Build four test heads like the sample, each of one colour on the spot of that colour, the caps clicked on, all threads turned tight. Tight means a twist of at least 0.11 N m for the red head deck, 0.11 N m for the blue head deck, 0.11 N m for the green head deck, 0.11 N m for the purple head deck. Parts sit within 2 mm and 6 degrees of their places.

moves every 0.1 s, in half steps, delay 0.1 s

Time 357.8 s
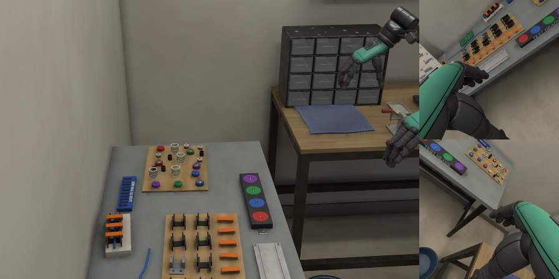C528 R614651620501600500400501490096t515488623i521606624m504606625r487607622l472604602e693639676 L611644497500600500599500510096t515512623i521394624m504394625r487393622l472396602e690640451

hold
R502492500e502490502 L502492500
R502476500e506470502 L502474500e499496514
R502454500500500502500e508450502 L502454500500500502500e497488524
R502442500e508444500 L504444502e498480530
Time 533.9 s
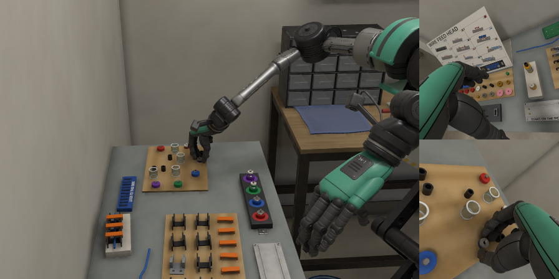C528 R491705603500600500436500576019t515530624i523564626m506564625r490540566l479539559e574618621 L549629412500600500589500546096t515512623i521394624m504394625r487393622l472396602e636633407

hold
Rt500505500i500493499m500495500
hold
Rt500505500i500494500m500495500
Rt501500500i500501500m500495500
Rm500495500
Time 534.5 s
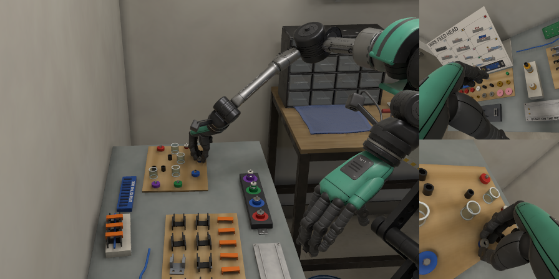C528 R491705603500600500435500576011t514533625i524559626m506559625r490540566l479539559e574618621 L549629412500600500589500546096t515512623i521394624m504394625r487393622l472396602e636633407

Rm500494500
Rt500506498i500496499m500499499
Rt500507498r500501498l500500498
R502490500r500500497
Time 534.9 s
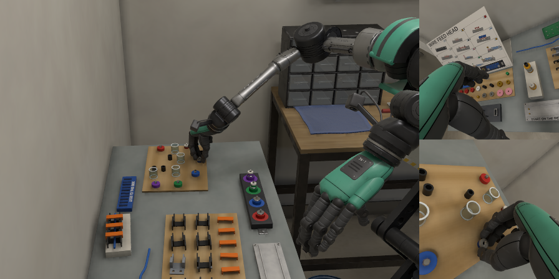C528 R491705603500600500436500576009t516533624i524559625m506555626r490540566l479539559e574618621 L549629412500600500589500546096t515512623i521394624m504394625r487393622l472396602e636633407

R502470500t500505499r500500497l501500497
R506448494m500498499r500500497l501501498
R513430481l500501498
R530434456498500500500t501505499r500501498l500501498
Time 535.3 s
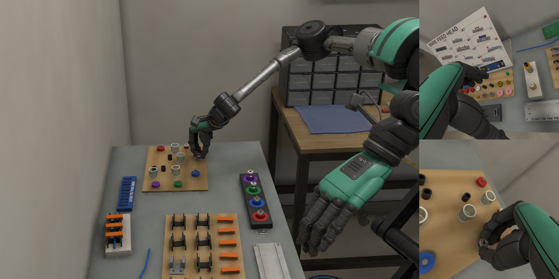C528 R491700603500600500436500576008t515534624i524559625m506556625r490540563l479539556e575616622 L549629412500600500589500546096t515512623i521394624m504394625r487393622l472396602e636633407

R548450429t501506499i499496499r500501498
R561472407498500502500m500498499r500501498l500500498
R567484398t501507498i499495499m500497499r500501498
R569492396498500502500i499494498r500501498l500501499
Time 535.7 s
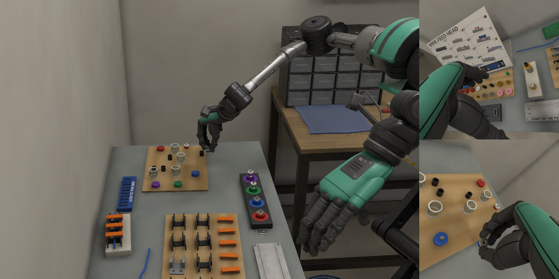C528 R499690590499600499436500576008t515535624i524559626m506556625r490541560l478540554e577614624 L550629412500600500589500546096t515512623i521394624m504394625r487393622l472396602e636633407

R569498396r500501498l500501499e473506479
R569502394498500500500i498494498
R567500396498500500500
R571506396498500500500
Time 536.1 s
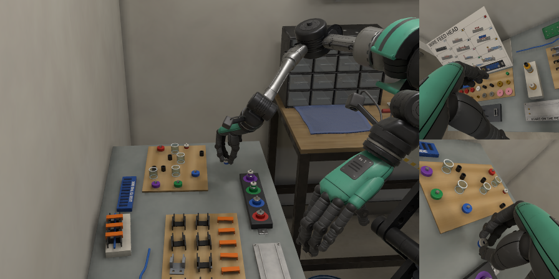C528 R513688569497600498436499577007t514535624i524558625m506554625r490542558l478541553e573615620 L549629413500600500589500546096t515512623i521394624m504394625r487393622l472396602e636633407

R569506396498500502500
R563512405
R552516421498500500500t502506499m500499500
R537522446498500500500t502505499i499495499m500501500r500500501
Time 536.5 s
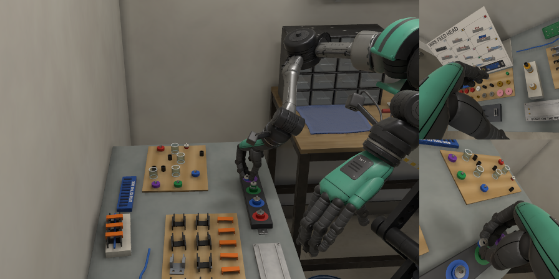C528 R526690549495600498436499577007t514535624i524559626m506554625r490542558l478541553e564621610 L549629412500600500589500546096t515512623i521394624m504394625r487393622l472396602e636633407

R519526471l501500501
R506524492l501499501
Rm500499500r500499501
hold
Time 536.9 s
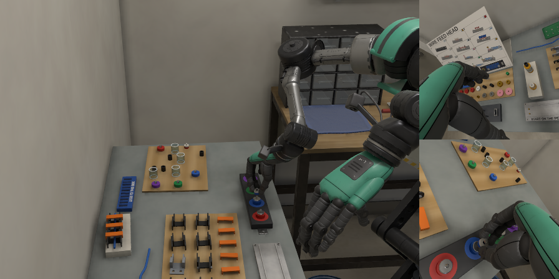C528 R531695541495600497436499577008t514535625i524559626m506556625r490542559l479541553e561625604 L549629412500600500589500546096t515512623i521394624m504394625r487393622l472396602e636633407

hold
hold
R502502502498500504500
R504504502499500510500
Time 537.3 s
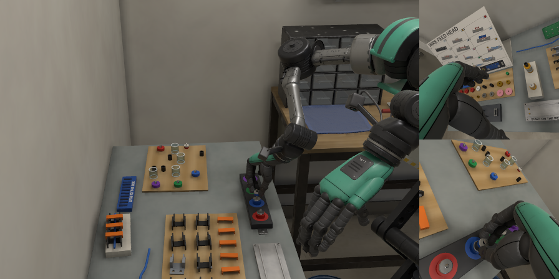C528 R531695541495600497436499577007t515535625i524559626m506555625r490541559l479540554e561625604 L549629412500600500589500546096t515512623i521394624m504394625r487393622l472396602e636633407

R504506502
R502506500
R500508500
R500510500
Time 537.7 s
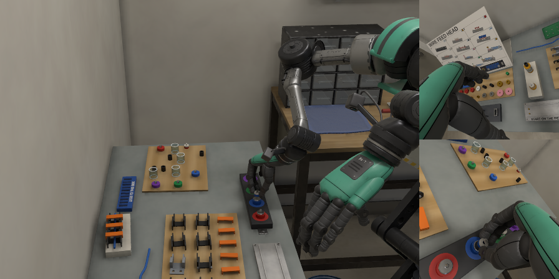C528 R531696542491600496436497577007t515535625i524559626m506555625r490541559l479540554e561625605 L549629412500600500589500546096t515512623i521394624m504394625r487393622l472396602e636633407

R500512500
R500510500
R500506500
hold
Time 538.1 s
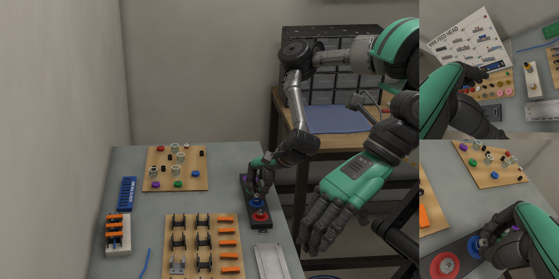C528 R531698542491600496436497577007t515535625i524559626m506555625r490541559l479540554e561626604 L549629412500600500589500546096t515512623i521394624m504394625r487393622l472396602e636633407

hold
R502500500500502500500t502504499i499496499m500501500
Rt501501500i500499500m500501500
R500498500t500499500i500501500
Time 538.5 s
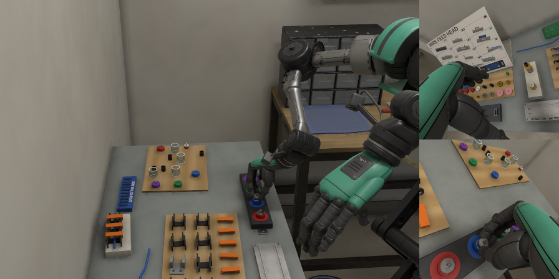C528 R531699542491600496436497577008t515535625i524559626m506555625r490541559l479540554e561626604 L549629412500600500589500546096t515512623i521394624m504394625r487393622l472396602e636633407

Rt500499500m500501500
R500496500t500498500i500502500m500502500
R500490500t500497500i500502500m500503500
R500476500t500495500i500505500m500507500r500500501l500500501
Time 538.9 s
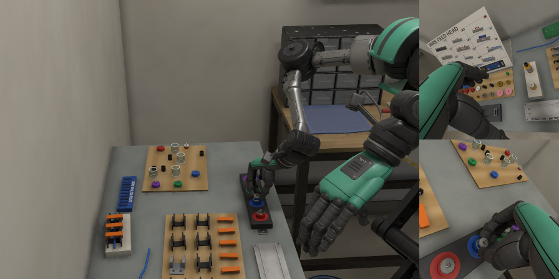C528 R531698542491600496436497577011t515533625i524561626m506557625r490541559l479540554e561626604 L549629412500600500589500546096t515512623i521394624m504394625r487393622l472396602e636633407

R498462506t500497500i500503499r500500502l500500502
R483460529502498500500r500500503l500500503
R465466556r500501503l500500503
R450476581502500498500t500501500r500500502
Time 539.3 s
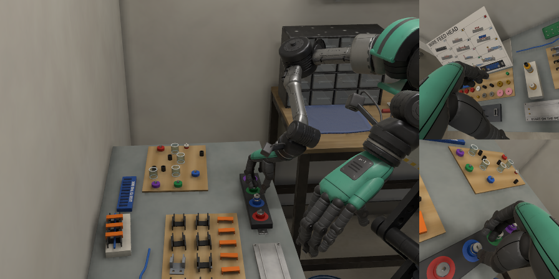C528 R530692544491600497436497577020t515529625i524564625m506563625r490541561l478540556e562624607 L549629412500600500589500546096t515512623i521394624m504394625r487393622l472396602e636633407

R443486593500500496500i500499500r500500502l500500502
R437492599
R437496599502500498500r500500502
R437496599502500498500r500499501
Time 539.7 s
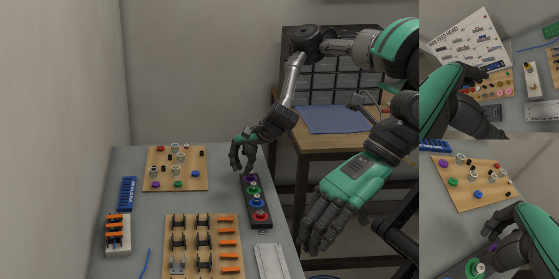C528 R519689561493600497436498577019t515530625i524564625m506564625r490541564l478540558e571617618 L549629413500600500589500546096t515512623i521394624m504394625r487393622l472396602e636633407

R439498597502500498500r500499501l501499501
R437498599502500498500r500499501
R439500599502500498500
R437500599502500498500
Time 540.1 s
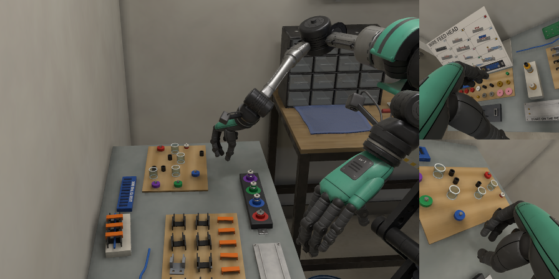C528 R507689581495600498436498576019t515530625i524563625m506564625r490540566l479539559e578613624 L549629412500600500589500546096t515512623i521394624m504394625r487393622l472396602e636633407

R439500599502500498500
R437502597502500498500
R439504597
R437508597502500498500
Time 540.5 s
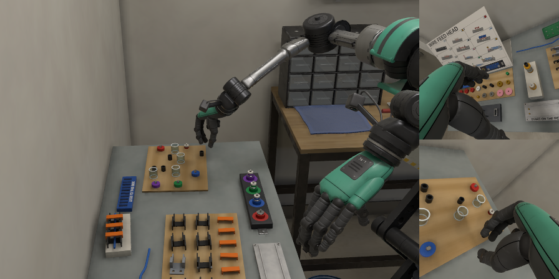C528 R494689601498600499436499576019t515530625i524563625m506564625r490540566l479539560e580612626 L549629412500600500589500546096t515512623i521394624m504394625r487393622l472396602e636633407

R441514593
R448522581502500498500
R459528562
R474528537
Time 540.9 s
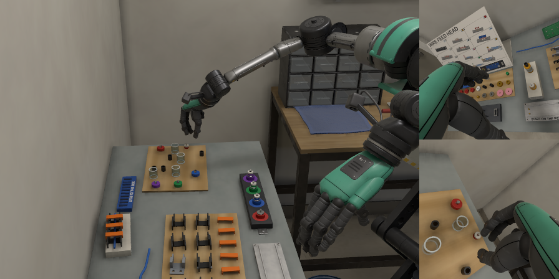C528 R483692620499600500435500576019t515530625i524563625m506564625r490540566l479539560e577614624 L549629413500600500589500546096t515512623i521394624m504394625r487393622l472396602e636633407

R489526517500502500500e483504487
R496516504
R498504500500500500500
hold
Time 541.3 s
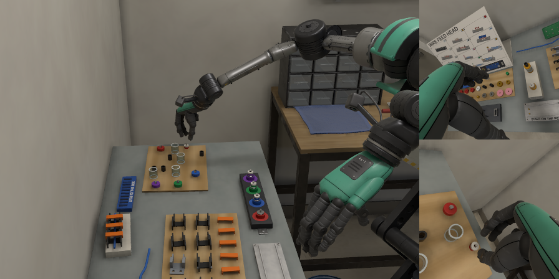C528 R479696625500600500436500577019t515530625i524563625m506564625r490540566l479539560e573616621 L549629412500600500589500546096t515512623i521394624m504394625r487393622l472396602e636633407

hold
hold
R500512500
R500526500
R500534498
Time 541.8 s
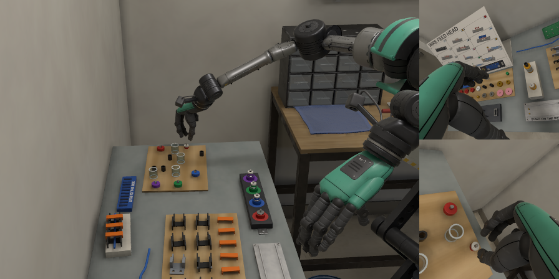C528 R479697625500600500436500577019t515530625i524563625m506564625r490540566l479539560e573616621 L549629412500600500589500546096t515512623i521394624m504394625r487393622l472396602e636633407

R500534498
R500526500
R500518500
R500508500
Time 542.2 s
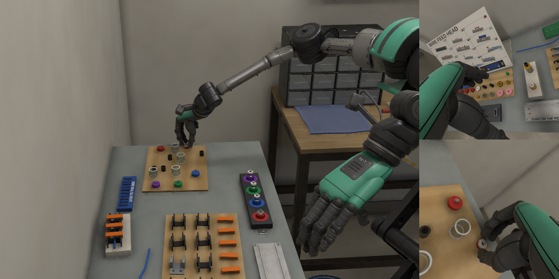C528 R479704625500600500436500577019t515530625i524563625m506564625r490540566l479539560e571618619 L549629412500600500589500546096t515512623i521394624m504394625r487393622l472396602e636633407

hold
hold
Rt500504500i500497500m500498500
Rt500506500i500495500m500496500
Rt500506500i500495500m500496500
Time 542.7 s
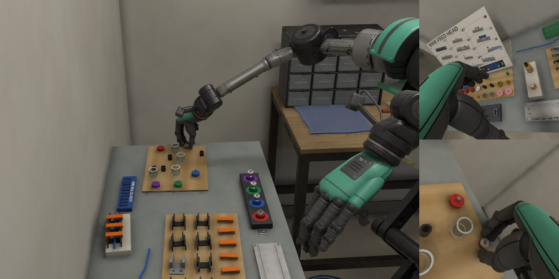C528 R479705625500600500436500577017t515531625i524563625m506563625r490540566l479539560e571619618 L549629412500600500589500546096t515512623i521394624m504394625r487393622l472396602e636633407

Rt500506500i500495500m500495500
Rt501501499i500500499m500495500
Rt501503499i499498499m500499500
Rt501508498i499496499m500500499r500500499l500500499
